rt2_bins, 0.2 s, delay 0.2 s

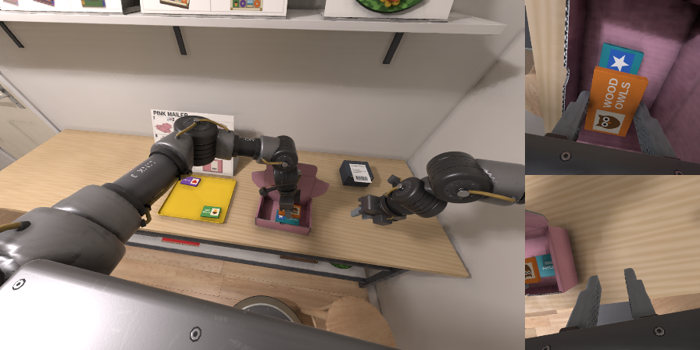R 475 -252 162, 26 20 -95, 4 -98 -20, 29. L 499 -20 82, 0 -17 -99, 100 -1 0, 53. Base. Head 11 49. Camera 127 15 697, 65 13 -75, 19 -98 0

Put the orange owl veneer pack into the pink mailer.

0 128 128 128 128 128 128 187 128 128 117 128 128 128 154 128 128 128 128 128
